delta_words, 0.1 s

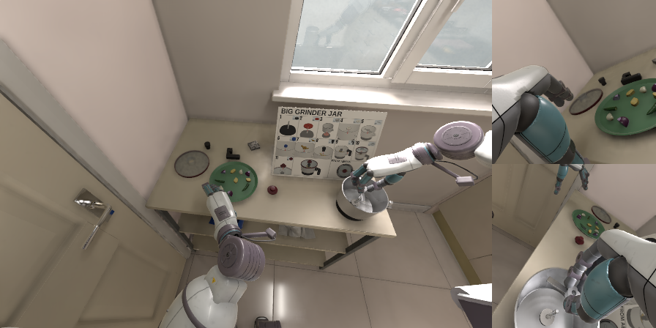R 414 543 338, -2 100 1, -98 -2 18, 13, tips 22 41 153, 34 73 154, 8 76 154. L -95 590 290, -24 87 44, 43 50 -75, 119, tips 21 14 152, 30 -130 154, 6 -130 154. Base. Camera 1513, 0 78 63, 100 0 0

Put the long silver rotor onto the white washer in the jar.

R right 15 down 24 cw 1 close 13t501514496i499494498m500493497 L away 1 tipaway 0t500500500i500500500m500500500 B500500500
